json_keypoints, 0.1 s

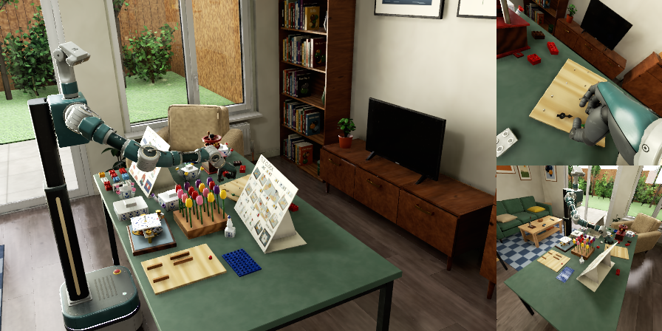R 709 -245 838, -4 18 -98, 98 21 0, 14, tips 17 26 106, 17 66 107, 6 43 74, -10 40 65, -21 39 59. Base. Camera -63 -2203 1787, 39 84 -38, 90 -43 -4
{"arm": {"points": [713.6, -266.8, 956.1, 692.5, -248.6, 838.1, 725.3, -241.6, 838.1], "thumb": [16.9, 25.9, 106.0], "index": [17.5, 65.5, 107.1], "middle": [6.0, 43.4, 73.6], "ring": [-9.8, 40.1, 65.3], "little": [-21.4, 39.3, 59.1]}, "base": [0.0, 0.0, 0.000]}

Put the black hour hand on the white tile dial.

{"arm": {"points": [712.6, -265.9, 936.9, 691.5, -248.1, 818.9, 724.9, -240.9, 818.9], "thumb": [16.9, 26.5, 106.8], "index": [16.6, 68.0, 107.9], "middle": [6.0, 43.2, 74.4], "ring": [-9.8, 39.8, 65.4], "little": [-21.4, 39.1, 60.1]}, "base": [0.0, -0.1, 0.000]}
